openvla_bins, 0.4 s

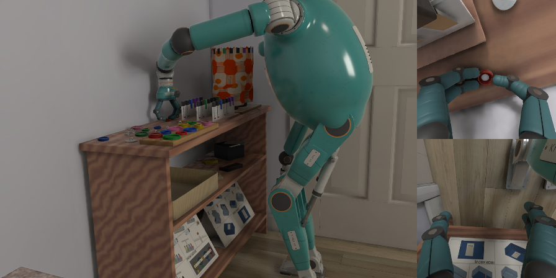R 378 321 1978, 3 98 20, -30 20 -93, 126, tips 0 -75 146, 12 74 147, -12 74 147. L -175 -80 1740, 3 98 20, -75 15 -65, 21, tips 0 19 130, 12 -19 130, -12 -20 131. Base. Camera 995, -3 -98 -20

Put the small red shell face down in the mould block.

128 128 128 128 128 128 255 128 128 128 128 128 128 128 128 128 128 128 128 128 128 128 40 128 127 127 128 129 128 128 127 128 128 128 128
